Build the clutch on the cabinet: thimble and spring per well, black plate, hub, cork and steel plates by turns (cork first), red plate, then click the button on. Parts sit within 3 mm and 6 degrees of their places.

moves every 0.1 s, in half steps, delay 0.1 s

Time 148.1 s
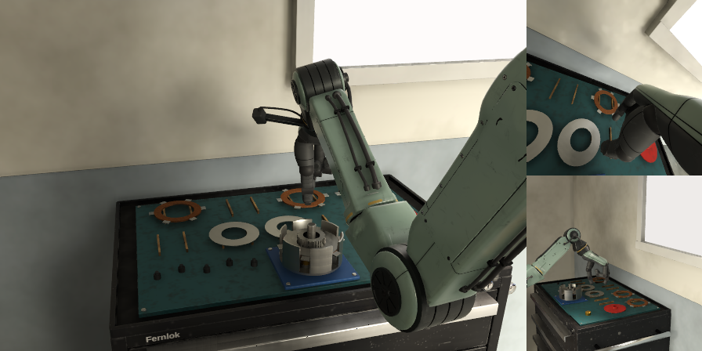C521 R521597480500600501519499598033t520520649i520592650m507552590r487549579e545584380

R504532590503492499500t500488500i500511500
R504528587502494501500t500488499i500511499
R505526581502494501500t500488499i500511499
R504522565t500489500i500511500
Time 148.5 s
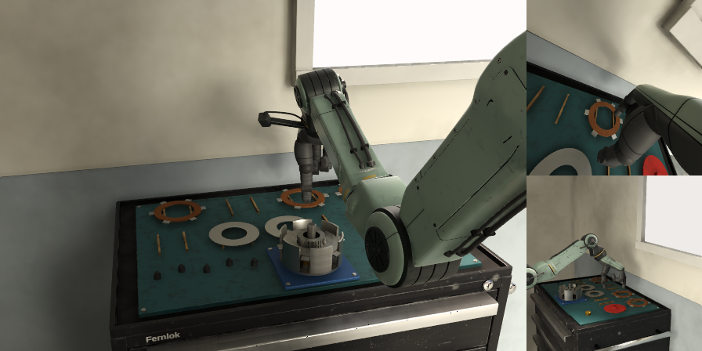C521 R522604500500600500514500599054t520506649i520606650m507552590r487549579e545577392

R501514542503498499500t500489500i500509500
R501506520503498499500t500489499i500510499
R500504507
R501502503
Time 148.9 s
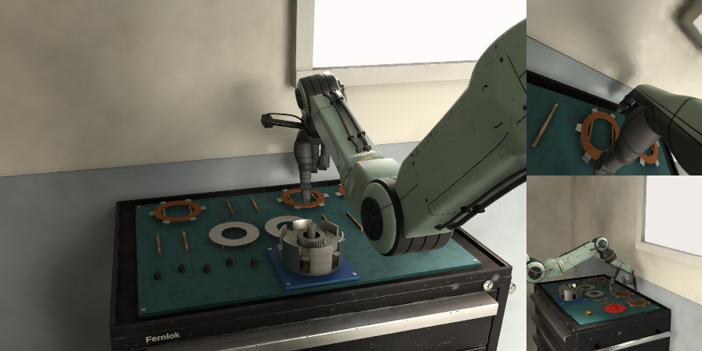C521 R523607510500600500512500599075t519492648i519620650m507552590r487549579e545572399

hold
R499500502
hold
hold
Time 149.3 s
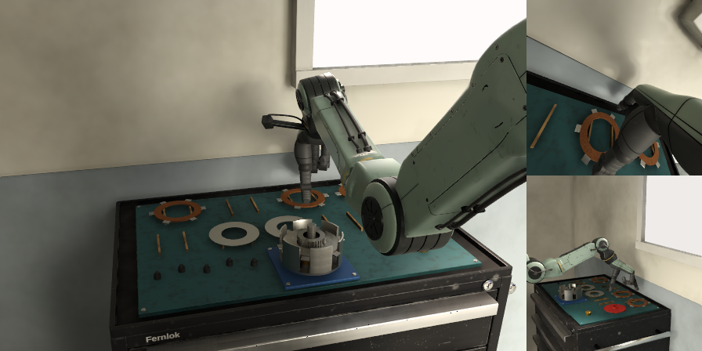C521 R523608510500600501512499599081t519488648i519624649m507552590r487549579e545572399

hold
R500510500
R499520502
R499526502
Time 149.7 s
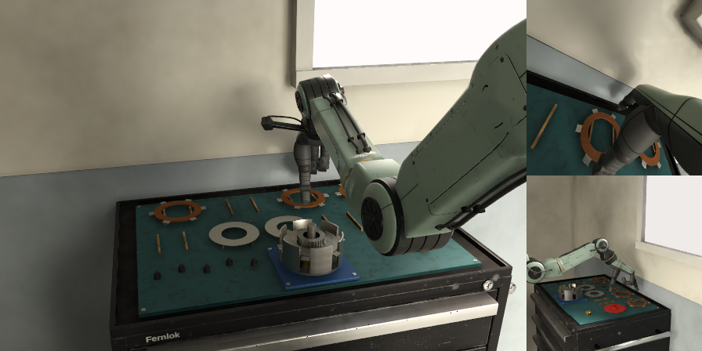C521 R523609511500600501512499599081t519488648i519624649m507552590r487549579e545572399

R500526500
R500520500
R500514500
hold
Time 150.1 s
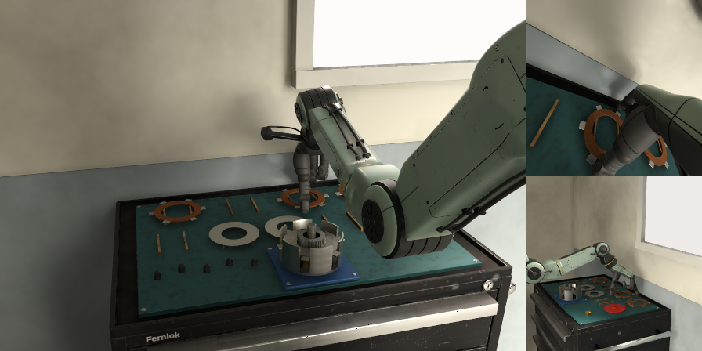C521 R523614511500600501512499599081t519488648i519624649m507552590r487549579e545573398

hold
Rt500506501i500498500
Rt500509501i500495501
hold
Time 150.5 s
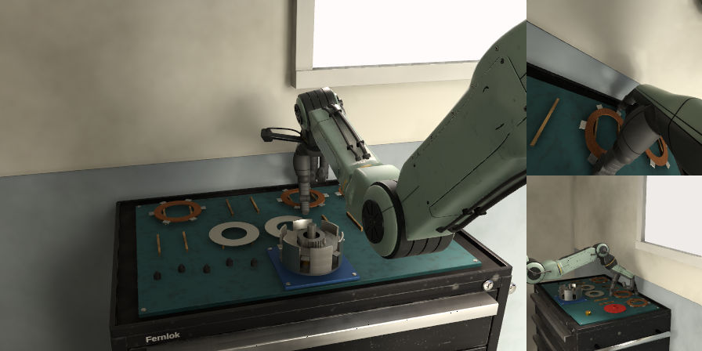C521 R523614511500600501512499599078t519490648i519622649m507552590r487549579e545573398

Rt500507501i500494501
R502502501t500502501i500497501
Rt500506501i500494501m501500499r500500499
Rt500509502i500492502m501500496r500500496
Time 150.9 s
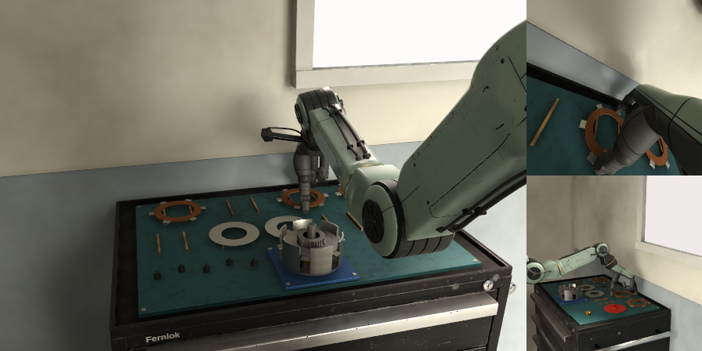C521 R523614511500600501512499599073t520494648i519619650m507552590r487549579e545573398

hold
Rm500500496r500500496
Rm500500496r500500497
Rm500500496r500500497
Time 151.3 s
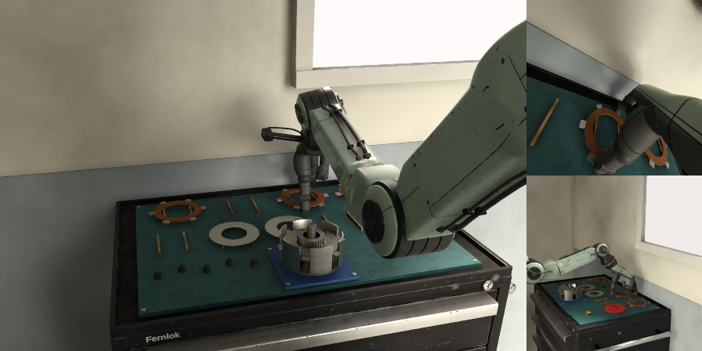C521 R523614511500600501512499599072t520494649i519618650m508552585r487549575e545573398

R500502500m500500496r500501497
R500500500
R500496500m500500496r500501497
R500488500
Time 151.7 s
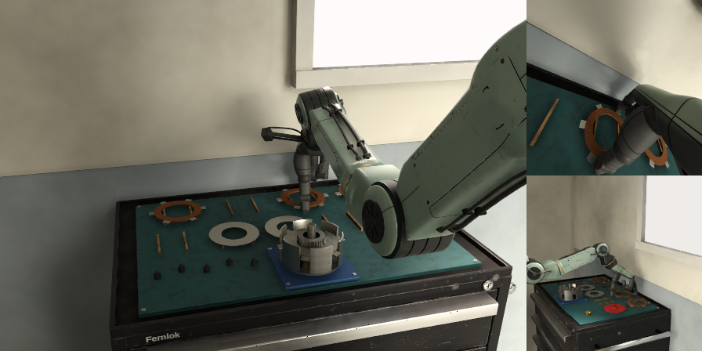C521 R523614511500600501512499599072t520495649i519618650m508552580r487550571e545573398

R499480497
R500476483m500501499r500501498
R499474466499500502500
R499470441
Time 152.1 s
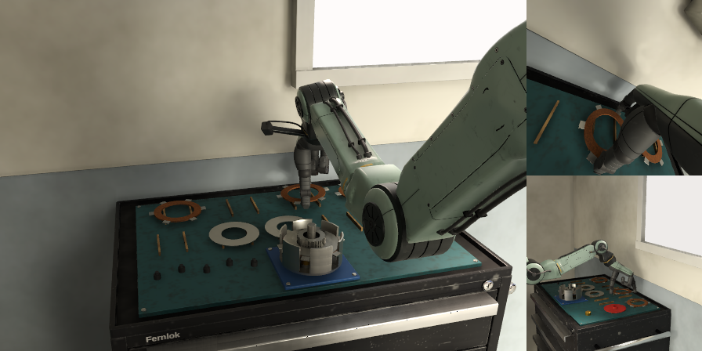C521 R523610508500600501512499599072t519495649i519618650m508553577r487550569e545573397

R498466421501500503500
R497466408
R497466406498500503500
R498466407498500503500
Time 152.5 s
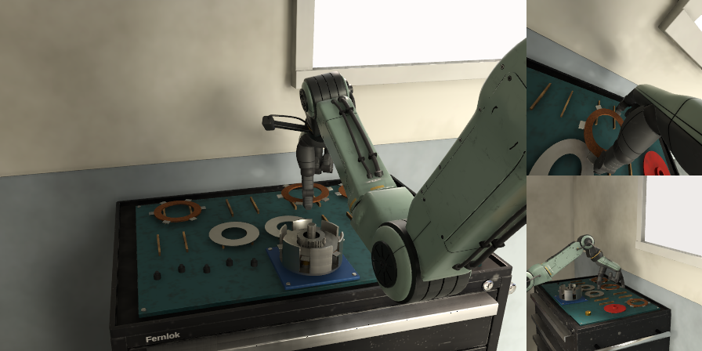C521 R522602491498600502512498599072t519495649i519618650m508553577r487551568e546581386

R498466407498500503500
R498466404498498503500
R498466404498498503500
R499464405498500503500
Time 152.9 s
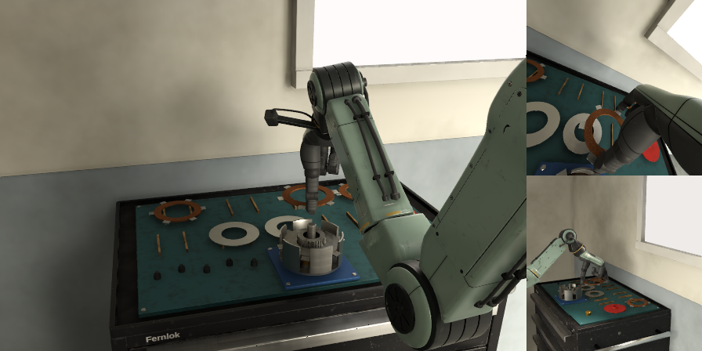C521 R522595470495600502511498599072t519495649i519618650m508553577r487551568e548588374

R497466408
R497472416496500502500
R499480424
R499502444499498502500
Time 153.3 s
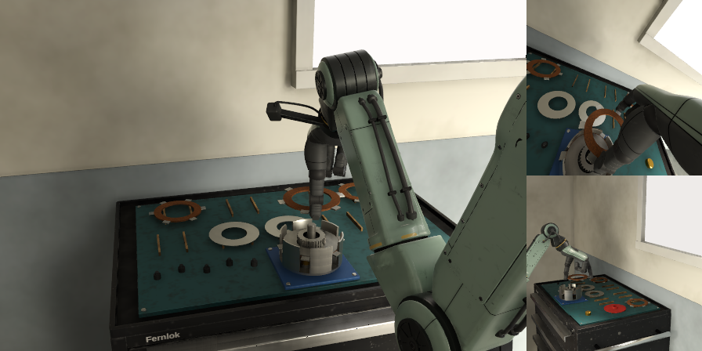C521 R522588451493600502512499599072t519495649i519618650m508553577r487551568e550592363

R499522463499498502500
R499526480
R499520494
R499512502
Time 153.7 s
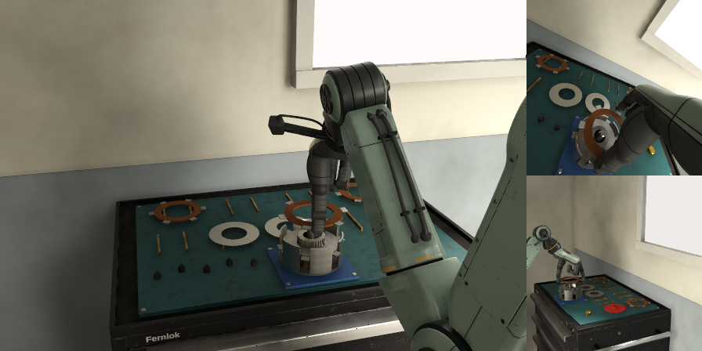C521 R522591443492600502511499599072t519495649i519618650m508553577r487551568e552594355

hold
R500502500
hold
Rt499508501
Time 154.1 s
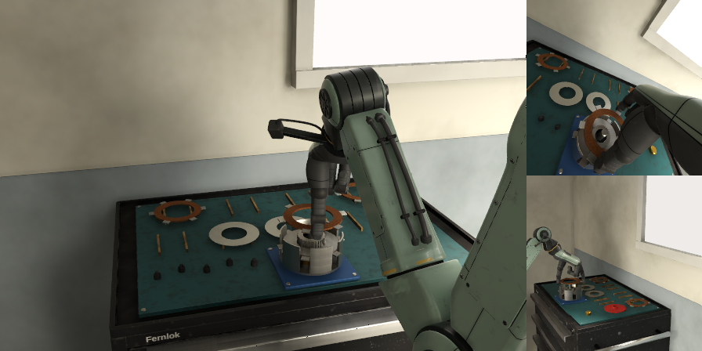C521 R521593444492600502511499599072t519495649i519618650m508553577r487551568e553594354

hold
hold
R500506500
R500514500499502502500
R502516501495502504500
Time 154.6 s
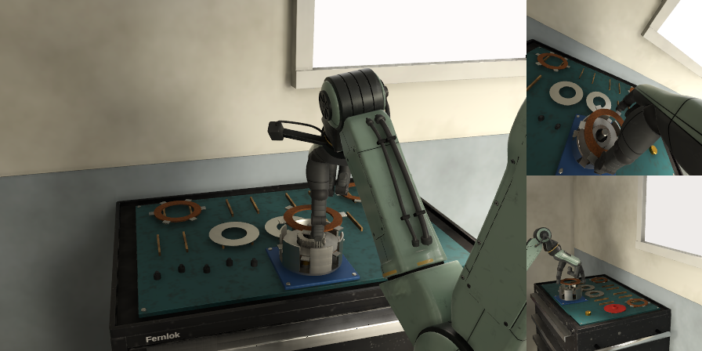C521 R521594444492600501511500599072t518495649i519618650m508553577r487551568e553594354

R501516503492500504500
R499516504489500505500
R501518506487500505500
R502518504485500504500
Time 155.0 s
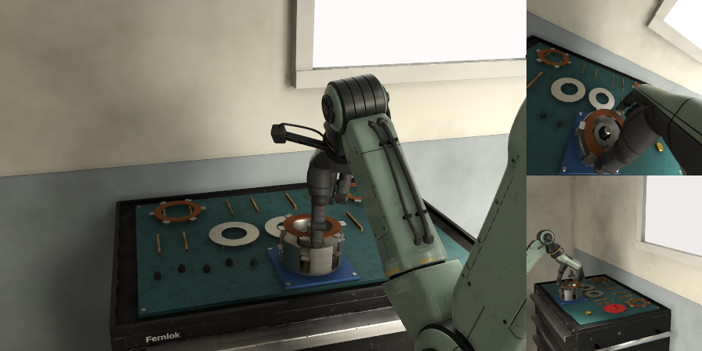C521 R521598444489599495512507599072t518495649i519618650m508553577r487551568e553594355

R502516504485500504500
R501512503488500504500
R501512503489500502500t500506501i500494501
Rt500502500i500498500
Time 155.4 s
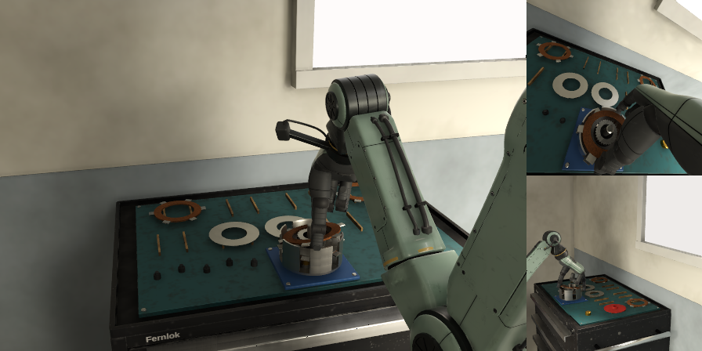C521 R521601444486598484511517598072t518495649i519618650m508553577r487551568e553593359

R502502501497500501500t500500501i500501500
R500502500t500500501
Rt500500501i500501500
Rt500499500i500501500
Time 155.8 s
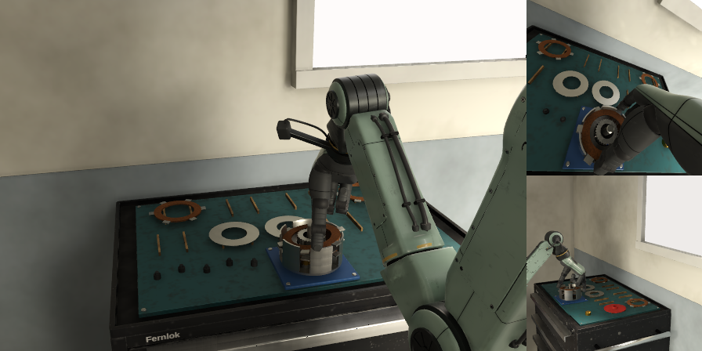C521 R522602444485597482511520597075t518493649i519619650m508553577r487551568e553593360

Rt500498499i500503499
Rt500495499i500505499m500499504r500499503
Rt501494498m500500507r500499506
Rm500500507r500499506
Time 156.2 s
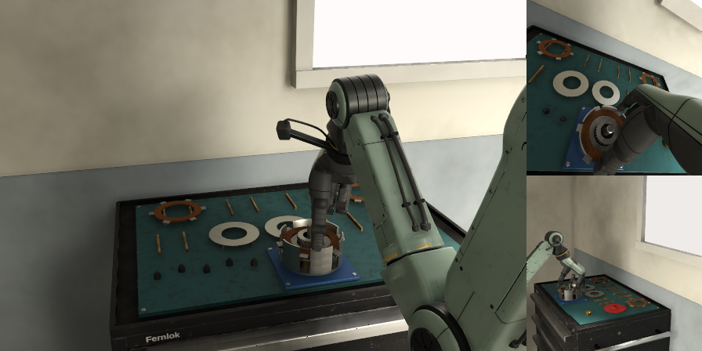C521 R522602444485597482511520597079t518490648i519622649m508553579r487550570e553593360

Rt501499500m500500507r500499507
Rm500499505r500499506
Rm500500504
hold
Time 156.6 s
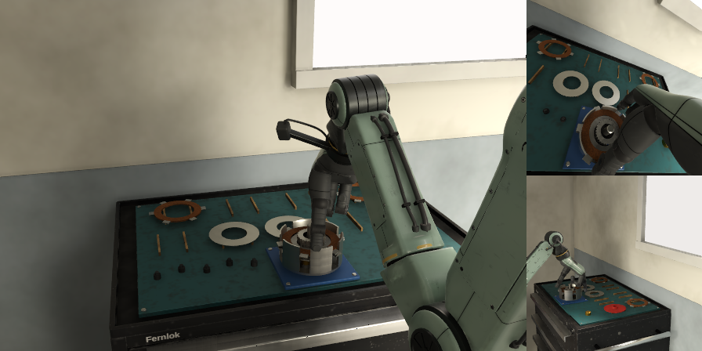C521 R521602444485597482511520597082t519487647i519624648m508552588r487549578e553593360

Rr500500501
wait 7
R500480500504500501500
R493460503509500501500t500501500i500494501
R474456514513498499500t500504501i500492501
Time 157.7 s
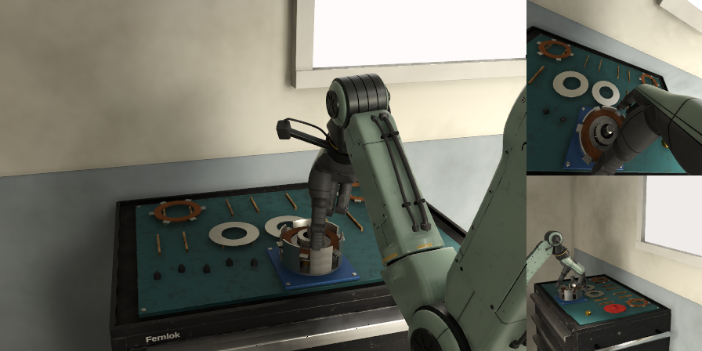C521 R521600444485597483511518598082t519487648i519624648m508553589r487549580e553593360

R449466528515498496500t500505501
R427496543513500492500t500507501
R415526551510500490500t500507501i500495501
R412542554508500491500t500503500i500500501
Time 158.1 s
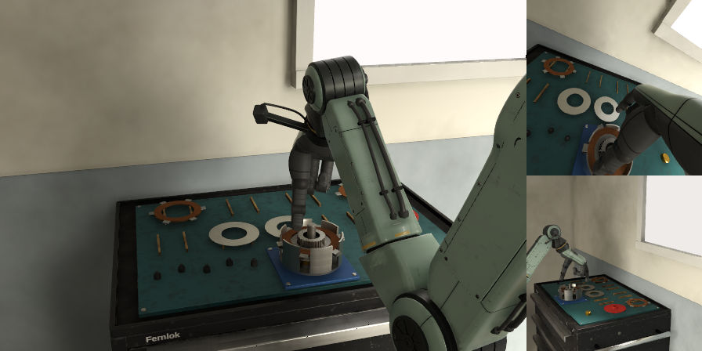C521 R512594451488599493511508599073t520493649i519616649m508553589r487549580e547591365

R413544552508500491500i500501500
R418542549510500490500
R424538545508500491500
R446528533506500495500
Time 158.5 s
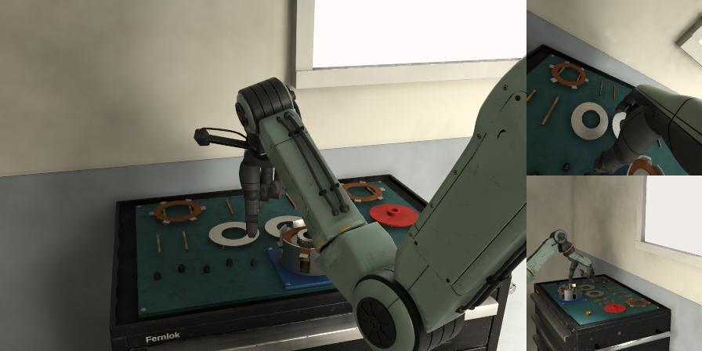C521 R493603462497600498511502599069t520496649i519616650m508553589r487549580e538587370

R469518520505500496500
R487510508
R496502502
hold
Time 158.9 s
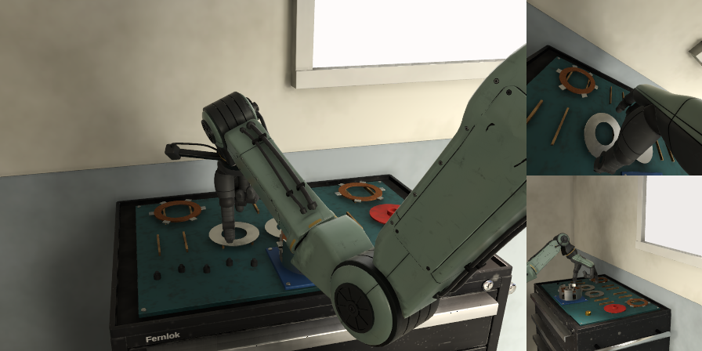C521 R485607468501600501511499599070t520496649i519617650m508553589r487549580e533584373

hold
R499502502
hold
hold
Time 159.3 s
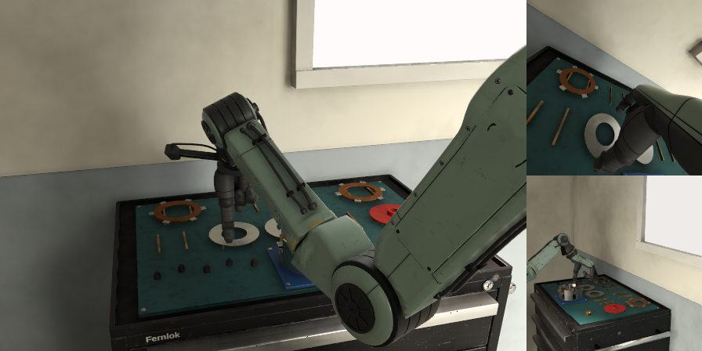C521 R484607468500600501511498599070t520496649i519617650m508553589r487549580e533585373

hold
R498510499
R497520498
R498526499
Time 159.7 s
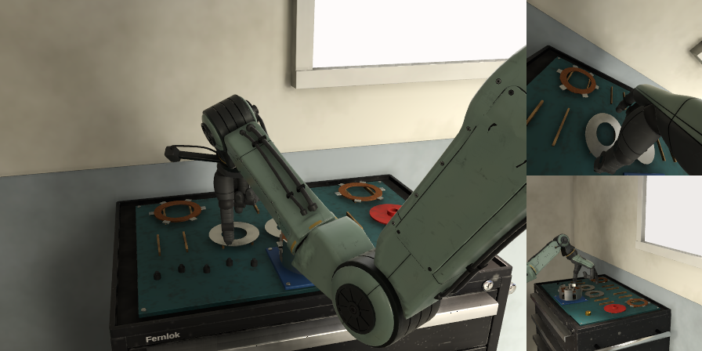C521 R484609468500600502511498599070t520496649i519617650m508553589r487549580e533585373

R501526498
R501520498
R500514500
hold
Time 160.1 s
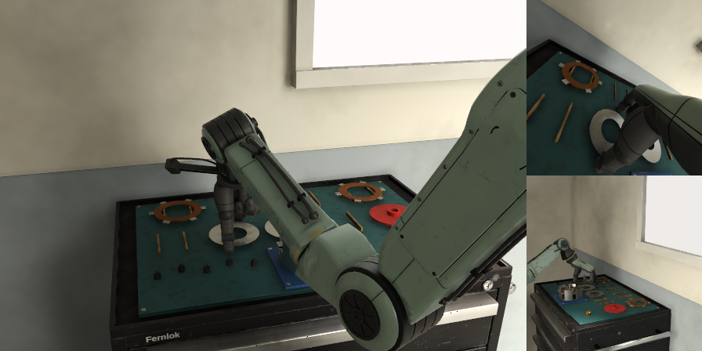C521 R484614468500600502511498599070t520496649i519617650m508553589r487549580e534586371

hold
hold
Rt500504500i500495500
Rt500505500i500494500
Ri500494500
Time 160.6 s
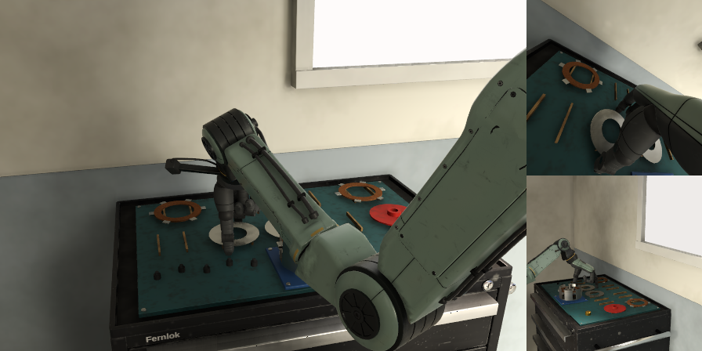C521 R484614468500600501511499599069t519496648i519614650m508553589r487549580e534585372

Rt500507500i500494500
Rt500503501i500498501
Rt501507501i501495501m500500498r500500498
Rm500500496r500500496
hold
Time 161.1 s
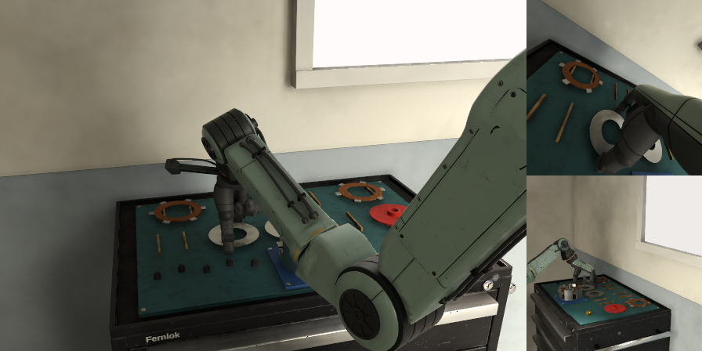C521 R484614468500600501511499599066t519497648i519610650m508553589r487549579e534585371

Rm500500496r500500496
hold
Ri500496500m500500497r500501497
R500502500
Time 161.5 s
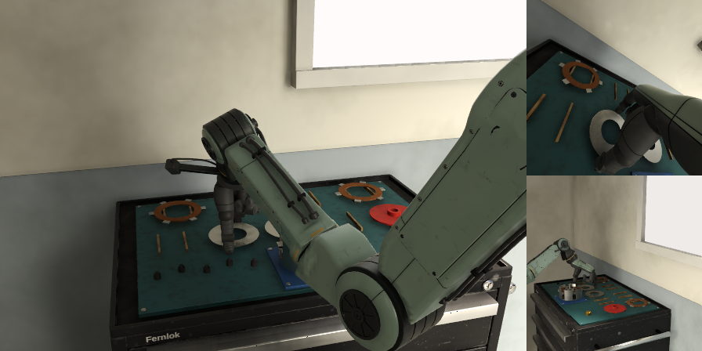C521 R484614468500600501511499599065t519497648i520610650m508553584r487549574e534585371

R500500500
R500492500
R500484500
R503470499
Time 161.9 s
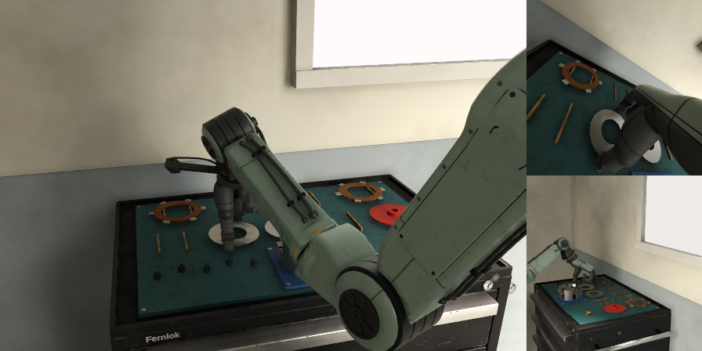C521 R484613468500600501511499599065t520498648i520610650m508553582r487550573e534585372

R505452496500502500500
R519444486500504500500
R541452472500506500500
R560462458500508500500
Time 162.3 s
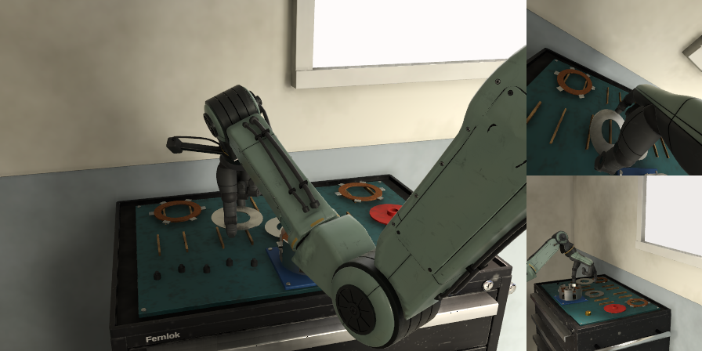C521 R487603465500600502513498599065t520498648i520610650m508553582r487550573e533585373

R573466450500510500500
R579468448498512499500
R579468448498512499500
R574470449498510499500
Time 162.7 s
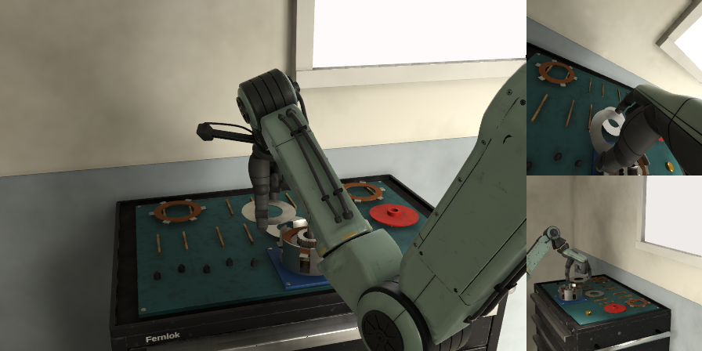C521 R503595455500600502521498598065t520498648i520610650m508553582r487550573e539589366

R570472451497510498500
R559482460497508498500
R545498470498506499500
R528512480498504499500
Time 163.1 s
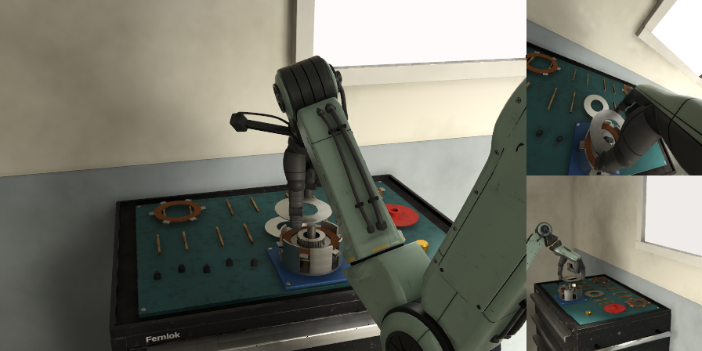C521 R517590445500600502527498596065t520498648i520610650m508553582r487550572e545592361

R513518492
R503514499
R500508500
hold
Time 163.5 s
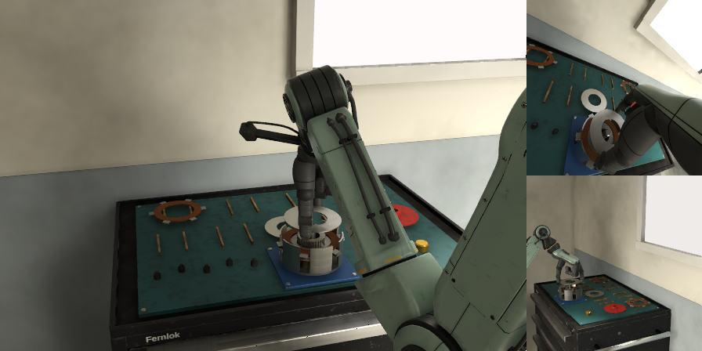C521 R519593443500600501528499596065t520498648i520610650m508553582r487550572e548593357

hold
R500500500
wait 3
R500510500498502499500
R500520500499502497500
